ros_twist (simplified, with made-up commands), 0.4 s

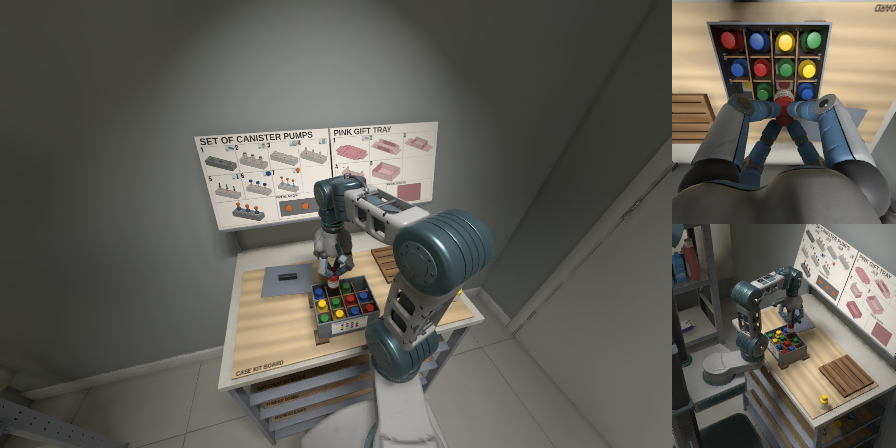R 479 47 187, 0 0 -100, 70 72 0, 18, tips 0 -18 157, 19 0 157, 0 19 157, -18 0 157. Base. Camera 25 143 705, 78 -18 -60, -22 -97 0

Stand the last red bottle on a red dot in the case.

twist: {linear: {x: -0.001, y: 0.001, z: -0.059}, angular: {x: 0.01, y: -0.01, z: 0.00}}
gripper: {position: 0.003}
thumb: {thumb_x: 0.000, thumb_y: 0.000, thumb_z: 0.000}
index: {index_x: 0.000, index_y: 0.000, index_z: 0.000}
middle: {middle_x: 0.000, middle_y: 0.000, middle_z: 0.000}
ring: {ring_x: 0.000, ring_y: 0.000, ring_z: 0.000}
cmd_vel: {linear: {x: 0.000, y: 0.000}, angular: {z: 0.000}}
